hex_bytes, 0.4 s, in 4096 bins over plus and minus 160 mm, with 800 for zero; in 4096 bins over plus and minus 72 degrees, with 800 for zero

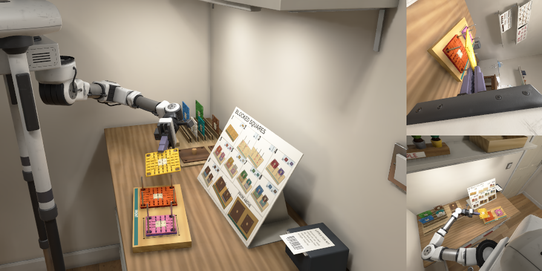R -146 572 1239, -13 29 -95, -12 -95 -27, 4. Base. Camera 702, 0 38 92, 100 0 0

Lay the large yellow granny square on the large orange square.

7E37D1B7C73082375BFFF800800800
